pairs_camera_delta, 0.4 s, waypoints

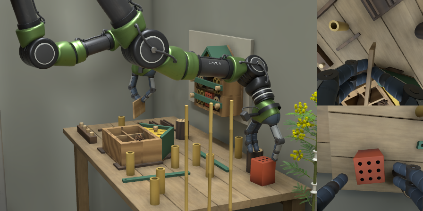R 303 132 1512, -1 97 23, -54 -20 82, 69, tips 0 -43 145, 12 43 147, -12 42 146. L -63 -26 1926, -9 96 25, 95 16 -26, 0, tips 0 8 144, 12 -9 146, -12 -9 146. Base. Camera 555, -1 -98 -22

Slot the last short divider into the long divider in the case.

R: position x=+0 y=+0 z=+0 grip=+1 thumb thumb_x=+0 thumb_y=+0 thumb_z=+0 index index_x=+0 index_y=+0 index_z=+0 middle middle_x=+0 middle_y=+0 middle_z=+0 | L: position x=+2 y=+28 z=-132 rotation rx=-0.4 ry=+30.6 rz=+7.3 thumb thumb_x=+0 thumb_y=-27 thumb_z=-18 index index_x=+0 index_y=+23 index_z=-13 middle middle_x=+0 middle_y=+24 middle_z=-13 | base forward=+0 left=+0 turn_left=+0.0
